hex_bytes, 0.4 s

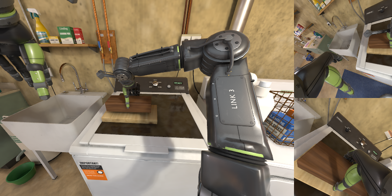R -94 248 484, 0 100 7, 6 -7 100, 85, tips 14 -7 124, 20 92 126, 4 93 126, -12 93 121, -28 92 108. L -249 80 227, 0 100 0, 66 0 -75, 96, tips 15 12 123, 21 -106 124, 4 -106 125, -13 -107 122, -28 -104 102. Camera 358, 0 44 90, 100 0 0

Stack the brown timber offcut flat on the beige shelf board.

7C57F289C7C47FE8254678127EF8008008008008008008008008008007FD8167FE800800800800800800000800800800800800800800800800800800800800800800
